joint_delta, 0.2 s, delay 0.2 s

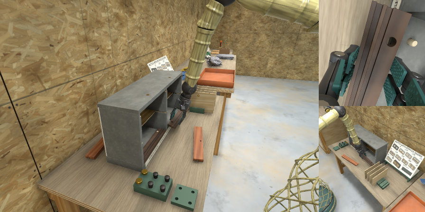R joints 111 6 -8 99 -31 6 -51, 762 -366 75, 29 -8 -95, 92 -25 30, 50. Torso joints 797. Base. Camera 699 653 632, 15 -90 -42, -99 -16 -1

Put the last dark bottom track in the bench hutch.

R498503506486497487500490 B500500500
